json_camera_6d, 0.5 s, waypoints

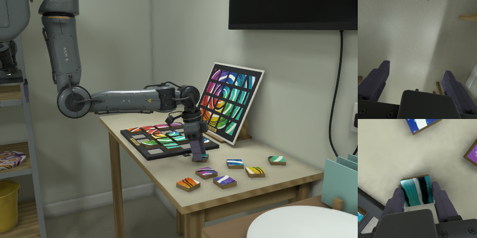R 72 122 1168, 21 96 20, -27 25 -93, 51. L -669 -75 1357, 1 96 26, 91 -12 40, 94. Base. Camera 1246, -1 -96 -26
{"right": {"position": [0.072, 0.122, 1.168], "rotation": [0.941, -0.139, -0.308, -0.266, 0.254, -0.930], "gripper": 0.051}, "left": {"position": [-0.669, -0.075, 1.357], "rotation": [-0.420, -0.236, 0.876, 0.907, -0.118, 0.403], "gripper": 0.094}, "base": [0.000, 0.000, 0.000]}

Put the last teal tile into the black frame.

{"right": {"position": [0.071, 0.102, 1.165], "rotation": [0.944, -0.141, -0.300, -0.258, 0.255, -0.932], "gripper": 0.043}, "left": {"position": [-0.669, -0.075, 1.357], "rotation": [-0.420, -0.236, 0.876, 0.907, -0.118, 0.403], "gripper": 0.094}, "base": [0.000, 0.000, 0.000]}
